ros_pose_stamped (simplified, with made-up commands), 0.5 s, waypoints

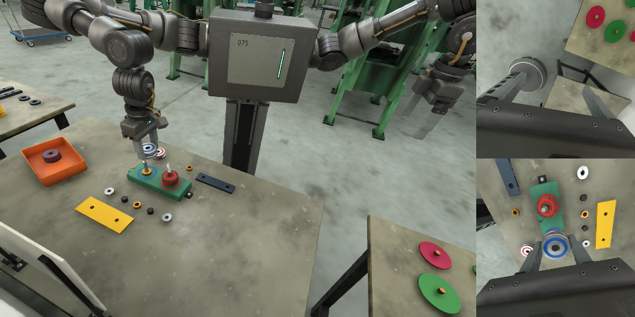R 414 -330 155, 0 1 -100, 93 -37 0, 51. L 440 389 338, 0 0 -100, 96 -28 0, 110. Base. Camera 956 -103 612, -76 7 -65, 0 100 10
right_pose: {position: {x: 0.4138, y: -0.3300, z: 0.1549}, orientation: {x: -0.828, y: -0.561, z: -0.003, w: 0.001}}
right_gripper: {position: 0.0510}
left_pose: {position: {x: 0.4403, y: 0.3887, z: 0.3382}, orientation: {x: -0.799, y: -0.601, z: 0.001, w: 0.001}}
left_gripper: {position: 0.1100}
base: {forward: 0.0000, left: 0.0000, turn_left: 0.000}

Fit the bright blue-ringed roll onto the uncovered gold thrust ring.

right_pose: {position: {x: 0.3868, y: -0.3626, z: 0.1417}, orientation: {x: -0.828, y: -0.561, z: -0.001, w: -0.002}}
right_gripper: {position: 0.0411}
left_pose: {position: {x: 0.4400, y: 0.3894, z: 0.3381}, orientation: {x: -0.799, y: -0.601, z: 0.001, w: 0.000}}
base: {forward: -0.0001, left: 0.0000, turn_left: 0.000}
